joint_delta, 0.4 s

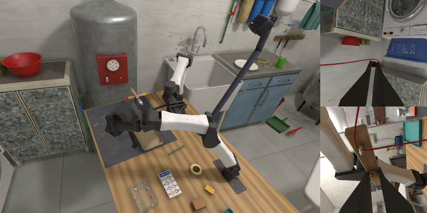R joints 45 -12 138 -35 46 -92, 301 62 265, 2 100 -1, 3 -1 -100, 17. L joints 24 40 47 28 66 -17, 606 -12 236, 58 -71 -39, 80 60 9, 8. Camera 665 566 854, -37 -68 -64, -91 41 8

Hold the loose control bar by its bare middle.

R500500500500500500490 L523500602530542455497
